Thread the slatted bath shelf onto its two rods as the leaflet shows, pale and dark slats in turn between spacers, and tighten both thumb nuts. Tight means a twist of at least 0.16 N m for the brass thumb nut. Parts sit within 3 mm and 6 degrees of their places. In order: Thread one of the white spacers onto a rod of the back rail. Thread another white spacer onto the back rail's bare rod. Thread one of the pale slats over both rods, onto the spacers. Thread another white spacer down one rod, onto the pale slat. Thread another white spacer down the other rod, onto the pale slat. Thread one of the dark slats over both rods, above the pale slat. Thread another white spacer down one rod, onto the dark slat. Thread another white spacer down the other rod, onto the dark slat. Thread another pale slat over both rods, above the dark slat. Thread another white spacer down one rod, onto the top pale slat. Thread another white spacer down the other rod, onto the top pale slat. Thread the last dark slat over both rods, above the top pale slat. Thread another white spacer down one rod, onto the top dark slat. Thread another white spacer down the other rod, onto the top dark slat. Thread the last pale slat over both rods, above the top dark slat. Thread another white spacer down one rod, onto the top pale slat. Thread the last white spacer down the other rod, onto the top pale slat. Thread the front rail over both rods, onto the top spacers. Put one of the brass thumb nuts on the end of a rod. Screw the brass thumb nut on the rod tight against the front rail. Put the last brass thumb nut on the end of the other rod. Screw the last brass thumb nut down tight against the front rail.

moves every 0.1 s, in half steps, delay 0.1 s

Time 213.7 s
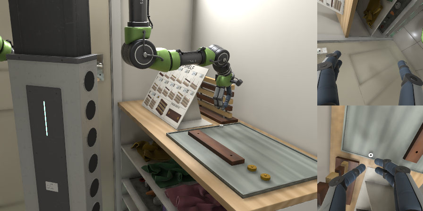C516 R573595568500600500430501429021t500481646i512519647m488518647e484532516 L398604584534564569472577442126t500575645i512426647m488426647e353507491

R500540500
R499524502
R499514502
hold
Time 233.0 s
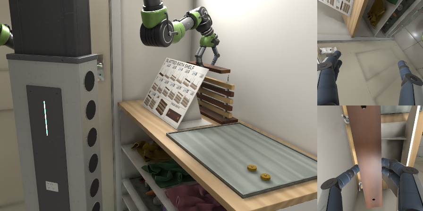C516 R560555617498600499410498457045t500469644i512531646m488531647e499515538 L398591584534564569472577442126t500575645i512426647m488426647e353494491

R499498497
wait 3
Rt500529490m500474491
hold
R497496496
hold
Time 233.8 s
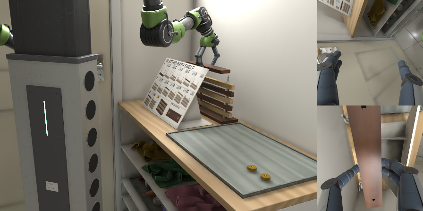C516 R560555617498600499410498457045t500469644i512531646m488531647e499515538 L398591584534564569472577442126t500575645i512426647m488426647e353494491

hold
hold
R513500505499500502500
R530502512
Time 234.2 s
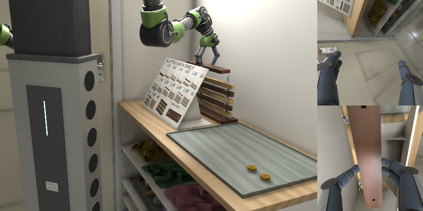C516 R560555616498600499410498457045t500469644i512531646m488531647e499515538 L398591584534564569472577442126t500575645i512426647m488426647e353494491

R546502520499500502500
R551502523497500501500
R546506520497500501500
R535512515
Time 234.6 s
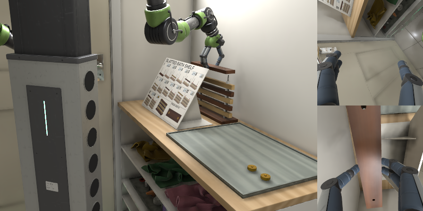C516 R567556620497600498410496457045t500469644i512531646m488531647e504513543 L398591584534564569472577442126t500575645i512426647m488426647e353494491

R519516508
R508516502500500500500
R501516498
R499518497
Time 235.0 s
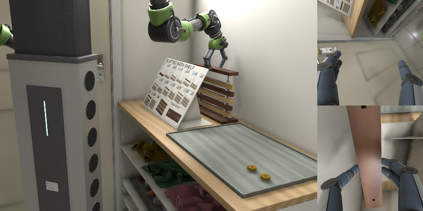C516 R571559622496600497410495457045t500469644i512531646m488531647e507512546 L398591584534564569472577442126t500575645i512426647m488426647e353494491

R496520498
R498518499
R498512499
hold
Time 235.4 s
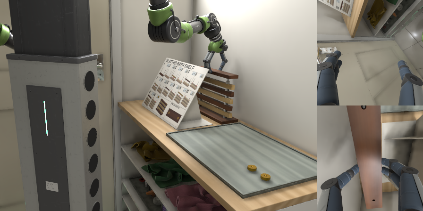C516 R571562622497600497410496457045t500469644i512531646m488531646e507512546 L398591584534564569472577442126t500575645i512426647m488426647e353494491

hold
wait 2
R499500497
R500494496
R503496495
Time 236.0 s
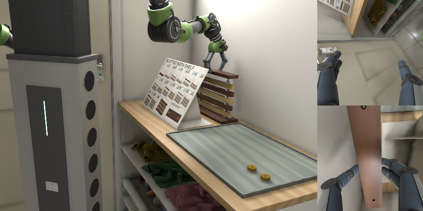C516 R571562622497600497410496457045t500469644i512531646m488531646e507512546 L398591584534564569472577442126t500575645i512426647m488426647e353494491

R503498495
R501498498
R500498500
R497500501
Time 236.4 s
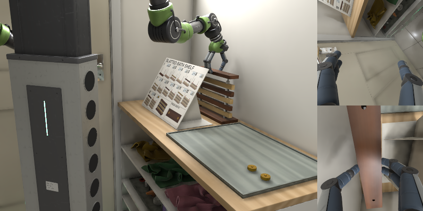C516 R571562621496600497410495457045t500469644i512531646m488531646e507512545 L398591584534564569472577442126t500575645i512426647m488426647e353494491

R496500503
R496500500
R495500497
R497500496
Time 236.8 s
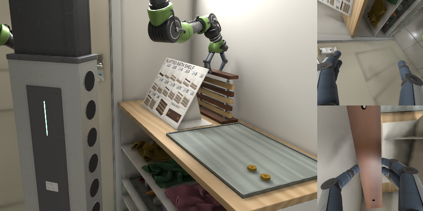C516 R571563622497600497410496457045t500469644i512531646m488531646e507512546 L398591584534564569472577442126t500575645i512426647m488426647e353494491

R499500497
hold
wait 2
R499506497
R499514497
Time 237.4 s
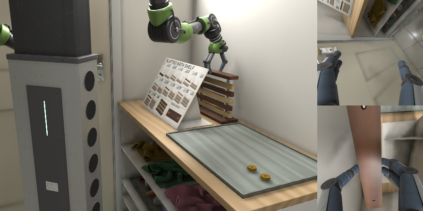C516 R571563621497600497410496457045t500469644i512531646m488531646e506512546 L398591584534564569472577442126t500575645i512426647m488426647e353494491

R499516497
R499512497
R499506497
Rt500522494i500480494m500480494
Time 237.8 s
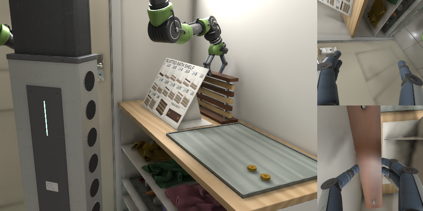C516 R571566621496600497410496457045t500469644i512531646m488531646e506512545 L398591584534564569472577442126t500575645i512426647m488426647e353494491

R498500499t500508499i500493499m500493499
Rt500499500i500501500m500501500
Rt500498500i500502500m500502500
Rt500497500i500503500m500503500
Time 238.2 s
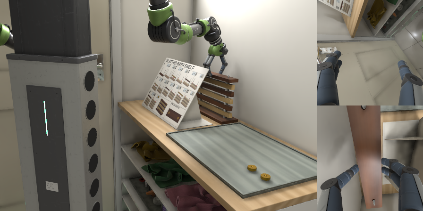C516 R571566621497600497410496457050t500466645i512533647m488533647e506512545 L398591584534564569472577442126t500575645i512426647m488426647e353494491

Rt500497500i500504500m500504500
Rt500492500i500508500m500508500
Rt500494500
Ri500504500m500504500
hold
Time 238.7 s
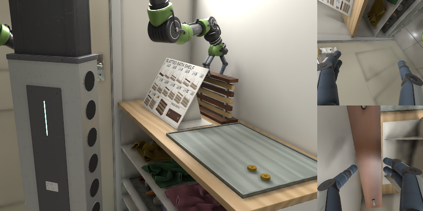C516 R571566621497600497410496457063t500460645i512539647m488539647e506512545 L398591584534564569472577442126t500575645i512426647m488426647e353494491

Rt500499501
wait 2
R502470488501504498500
R507446470502510496500t500504500i500496500m500496500
R518440425504524493500t500512500i500488500m500488500
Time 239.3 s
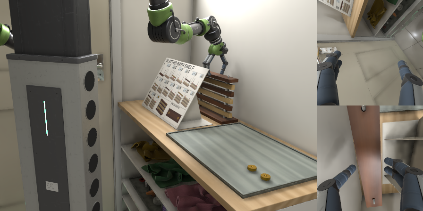C516 R571564621497600497410496458065t500458646i512540647m488540647e506512545 L398591584534564569472577442126t500575645i512426647m488426647e353494491

R528452383505540491500i500488500m500488500
R533472352506550489500t500512500i500488500m500488500
R534484338506554489500t500508498i500494499m500494499
R533498336504554489500t500503500i500497500m500497500
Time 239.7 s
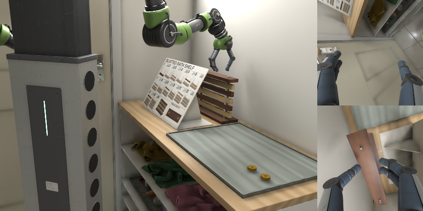C516 R576557602502600501402502479039t500471646i512528647m488528647e502515536 L398591584534564569472577442126t500575645i512426647m488426647e353494491

R530508336501554489500t500508498i500494499m500494499
R525520338499554493500t500516495i500488497m500488497
R520532338499552497500t500504499i500497499m500497499
R514546341498548499500t500494502i500503501m500503501
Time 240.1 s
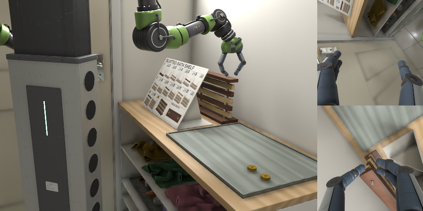C516 R582558574507600501401507510019t500483643i512519645m488519645e494518524 L398591584534564569472577442126t500575645i512426647m488426647e353494491

R510556344499546502500
R503568349500544504500
R497574350499542506500
R496574349499542506500i500501500m500501500
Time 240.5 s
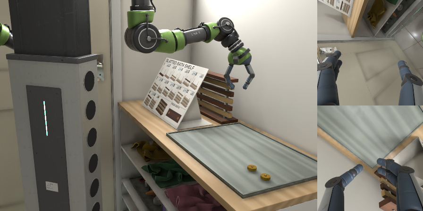C516 R583568548506600500407505536033t500474646i512524646m488524646e487518518 L398591584534564569472577442126t500575645i512426647m488426647e353494491

R497570348500544504500
R499562344499546502500
R500556342497546501500
R502552342498548499500
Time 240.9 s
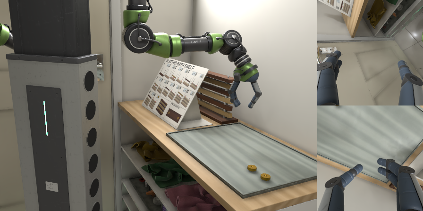C516 R583579522503600500419502559034t500474646i512525646m488525646e483518517 L398591584534564569472577442126t500575645i512426647m488426647e353494491

R505548341498550499500
R508550340498550499500
R507552342497548501500
R505554341497546501500
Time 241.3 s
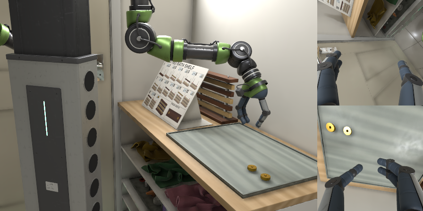C516 R584588495503600499439502579034t500474646i512525646m488525646e486518518 L398591584534564569472577442126t500575645i512426647m488426647e353494491

R503558344499546502500
R502560351499544502500
R500558363502540501500
R499546393502530501500
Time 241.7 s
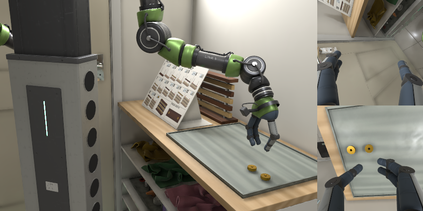C516 R585598469501600499462501592034t500474646i512525646m488525646e497518514 L398591584534564569472577442126t500575645i512426647m488426647e353494491

R498534424502522501500
R500520454
R498512474499508502500
R498508483
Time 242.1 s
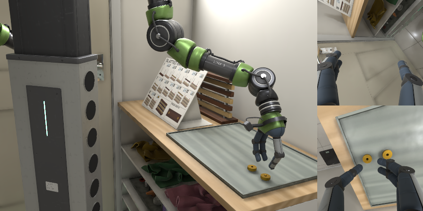C516 R585604457500600501473500596034t500474646i512525646m488525646e507516508 L398591584534564569472577442126t500575645i512426647m488426647e353494491

R498506487500504500500
R499504490
L499500502
hold
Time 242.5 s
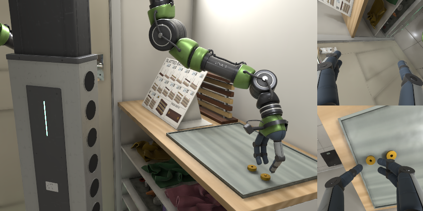C516 R584605454500600501475499597034t500474646i512525646m488525646e509515506 L398591584534564569472577442126t500575645i512426647m488426647e353494491

hold
R499498502
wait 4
R500498504
hold
hold
hold
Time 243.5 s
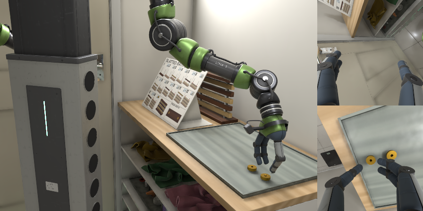C516 R585605455500600501475500597034t500474646i512525646m488525646e509515506 L398591584534564569472577442126t500575645i512426647m488426647e353494491

R499520502
R499540502
R499550502497500501500
R499546502t500504500i500496500m500496500
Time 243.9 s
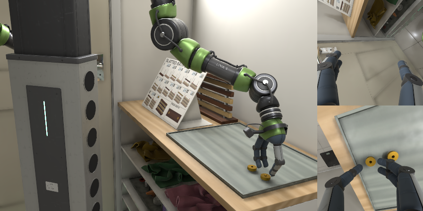C516 R585609455500600500475500597034t500474646i512525646m488525646e510514506 L398591584534564569472577442126t500575645i512426647m488426647e353494491

R499532502t500505500i500495500m500495500
Rt500505500
R499506502t500505500i500495500m500495500
R499500502t500505500i500495500m500495500
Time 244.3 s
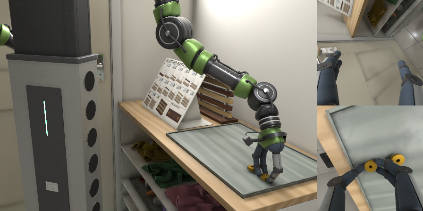C516 R585614455500600500475500597024t500479646i512520646m488520646e514513504 L398591584534564569472577442126t500575645i512426647m488426647e353494491

Rt500503500i500495500m500495500
Rt500500499i500501500m500495500
Rt500504498i500498499m500498499
R499494502t500508497i500495498m500497498
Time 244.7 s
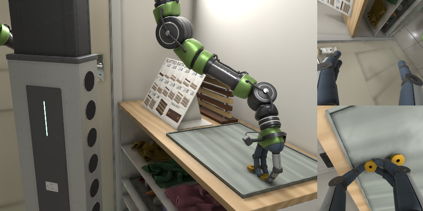C516 R585614455500600499475501597021t500480646i512519647m488517647e514513504 L398591584534564569472577442126t500575645i512426647m488426647e353494491

R500470513500496500500
R499442531500490500500
R497422569500478500500m500495499
R495416605500466500500i500494498
